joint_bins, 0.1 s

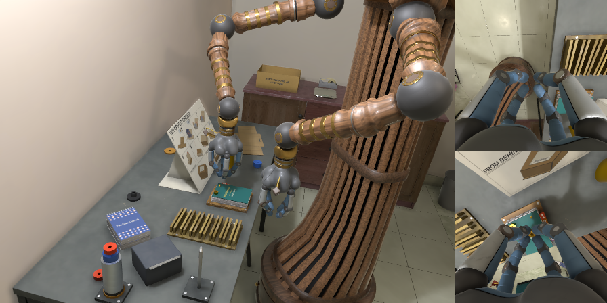R joints 21 76 -126 97 69 -58 -81, 557 -29 103, 0 -1 -100, -98 21 0, 12, tips 0 -14 180, 17 0 179, 0 18 180, -16 1 180. L joints 59 81 -133 119 57 -59 -95, 470 287 133, 0 0 -100, 98 21 0, 22, tips 0 21 179, 20 0 179, 0 -20 179, -20 1 179. Torso joints 581. Base. Camera 985 1199 878, -30 -84 -46, -95 30 7

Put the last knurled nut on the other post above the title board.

128 126 127 126 127 129 127 0 128 128 128 128 128 128 128 128 128 128 128 128 128 128 128 128 128 128 128 28 128 128 128 128 128 128 128 128 128 128 128 128 128 128 128 128
